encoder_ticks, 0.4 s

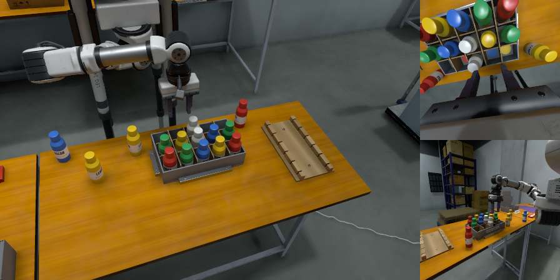R joints 57 108 -64 129 -59 97 78, 555 74 165, 0 0 -100, -1 -100 -1, 48. Torso joints 595. Base. Camera 1255 -124 824, -62 28 -73, 34 94 6
2701,3281,1321,3511,1371,3153,2937,48,595,0,0,2048

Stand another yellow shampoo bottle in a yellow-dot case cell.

2895,3242,1351,3538,1371,3189,2774,48,596,0,0,2048
